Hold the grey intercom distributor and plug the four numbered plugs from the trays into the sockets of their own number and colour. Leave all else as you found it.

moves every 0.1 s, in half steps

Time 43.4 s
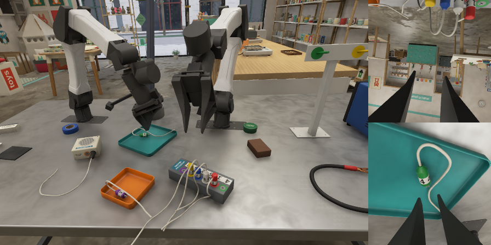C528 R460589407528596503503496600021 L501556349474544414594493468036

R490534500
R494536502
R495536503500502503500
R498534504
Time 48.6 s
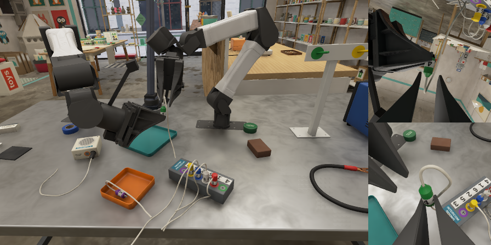C528 R484561366576558531542492410013 L483552378488529405598517492022

L498504472498498494500
L497506468498498494500
L495506469
L498504472499500498500
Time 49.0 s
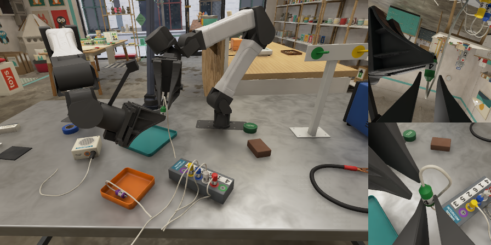C528 R484561366576558531542492410013 L482551373489528405599514493022

L500504476
L499506481
hold
L498508494
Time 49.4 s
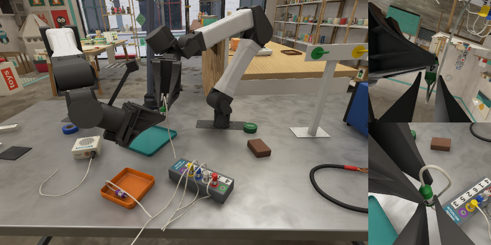C528 R484561366576558530542492410013 L482551370489527404599514493022

hold
hold
L499506498500500497478
hold
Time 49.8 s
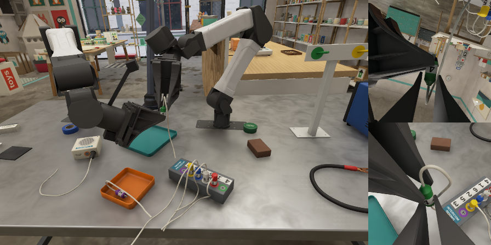C528 R484561366576558530542492410013 L482551370490528404599514493014

hold
hold
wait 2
R497482500499502496511 L499506498
R494484499 L499508498
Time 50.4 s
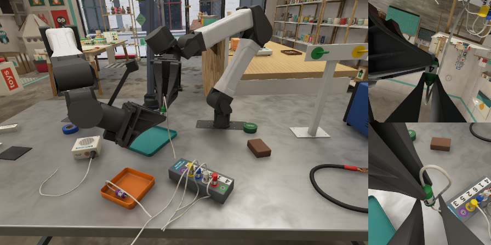C528 R484560366576558530542493409024 L482551370490527404599514493013

R492486496500500497500
R483488490496496498500
R462484478479488498500
R445486468459480497500
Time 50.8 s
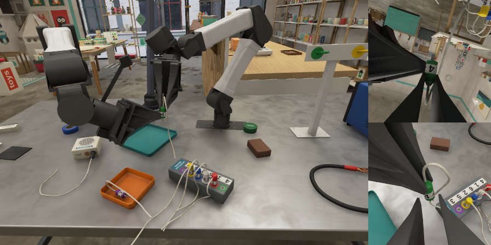C528 R480558364575559529545486412024 L482551370490527404599514493013

R452490467436472499500
R468492476420464501500 L499506498
R486500480413460502500 L499496496502502496500
R490510483413460505500 L502480489505504494500
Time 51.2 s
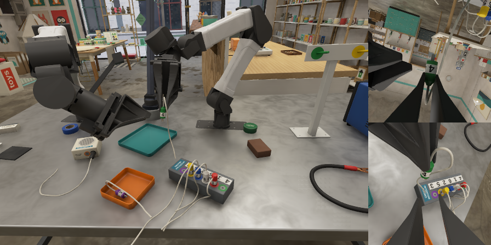C528 R475557360571569516561451437024 L482552370490528405599513493013

R500518486415458508500 L509452461513512484500
R506516491416454513500 L518422431522520475500
R513514494418450516500 L533412401526530472500
R517510493417446517540 L547422383531538471500
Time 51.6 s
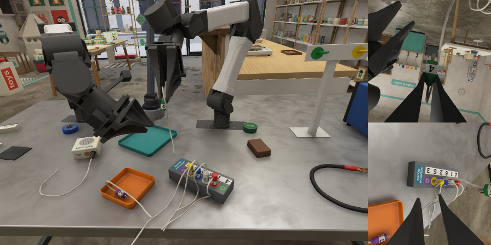C528 R476564359562578500577439483024 L485540357482541410598501481013

R526524492413438522540 L565452373529544475500
R534540489410428529540 L578484371526546482500
R540554494410420539530 L590528385519544492500
R543560494414418544500 L594566404512542499500
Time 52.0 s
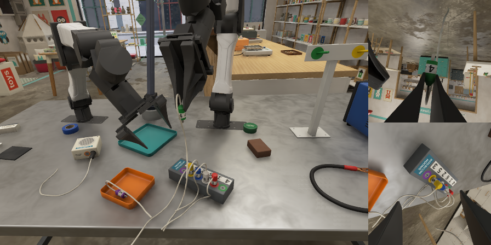C528 R481570358551584482580460545075 L498539336464555425589496454013

R547566494421428544500 L590594436502536503500
R545574495432440538500 L580604461493530507500
R536604502456458531500 L564602489491522509500
R522622511480476524500 L546590506490516507500
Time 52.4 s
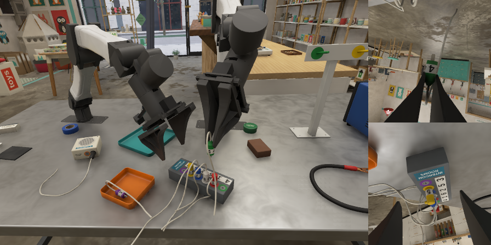C528 R488581357544583466564498577075 L510554330449550430580497440013

R515612511 L532576511492512506500
R513586505499498506500 L526572516493508505500
R508558501 L523572518497506502500
R503542500501502502460 L524576520501502502500
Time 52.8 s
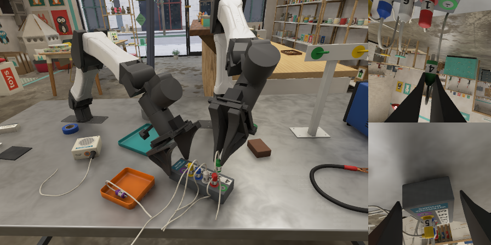C528 R490593358542584466562501578075 L515567333445547431577497436013

R498532501502500503460 L521574519
R497528502502500503460 L518568519
R499526506502500503490 L512550516
R499528506502500503490 L508532511
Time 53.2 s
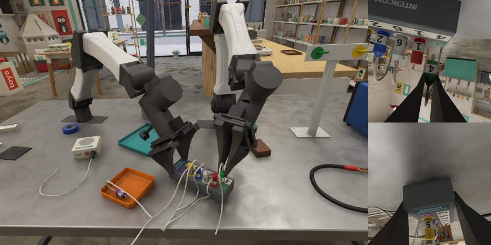C528 R490593357542584465562501578060 L518576336445548432577498436013

R498528504502500503490 L503518505
hold
hold
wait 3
L503510498
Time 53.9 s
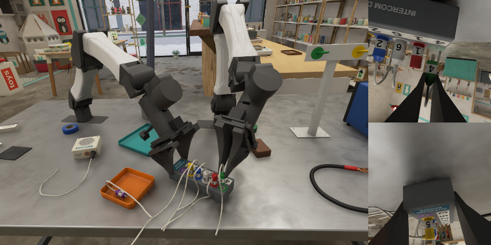C528 R490593357542584465562501578060 L518577336445548432577498436013

L504510495500500500500
L503512493502498499500
L503510493
hold
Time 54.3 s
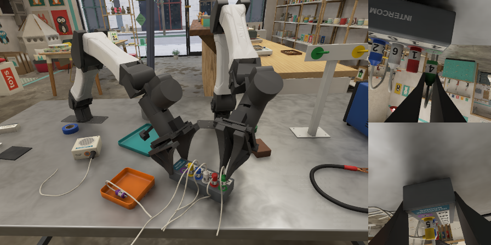C528 R490593357542584465562501578060 L518578335445549432577498437013

L504508495
L507508490500496497500
L510508490499496496500
L501510502503500500500
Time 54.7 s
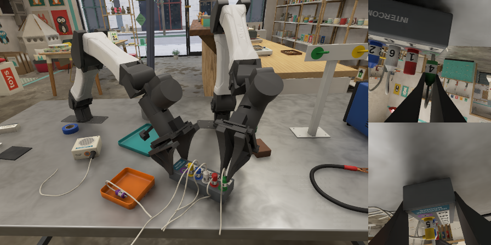C528 R490593357542584465562501578060 L519579335446549431578497437013

L489516515509506506500
L489518515
L493518510
L504516499504496499500
